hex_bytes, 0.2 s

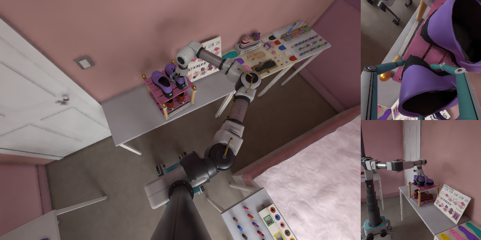R -8 881 641, -10 98 15, -55 -18 82, 74, tips 0 -55 199, 28 20 199, -35 22 199. Base. Camera 1161, 0 93 36, 100 0 0

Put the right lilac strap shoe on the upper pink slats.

7FF7DE85C7E881A7E0A968007F180380080080080480E801800800800
